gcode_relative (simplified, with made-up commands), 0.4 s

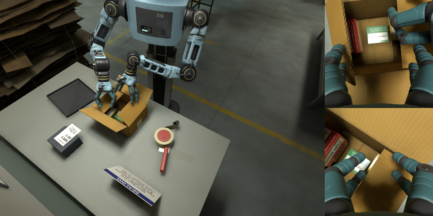R 480 -176 134, 53 16 -83, 30 -95 1, 44, tips 19 -30 131, 19 30 131, -19 32 131, -19 -33 131. L 412 -81 170, 37 -16 -91, -40 -92 0, 112, tips 19 66 131, 19 -66 131, -19 -70 129, -19 66 131. Base. Camera 1009 253 914, -60 -12 -79, -25 97 4

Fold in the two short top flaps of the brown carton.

T1 G91 G1 X0.0 Y0.0 Z0.0 A0.0 B0.0 C0.0 S44.5
T1 M100 (middle) 0.0 -1.1 -0.1
T1 M100 (ring) 0.0 2.9 0.4
T2 G91 G1 X-0.5 Y-1.8 Z-3.5
T2 M100 (middle) 0.0 3.9 1.0
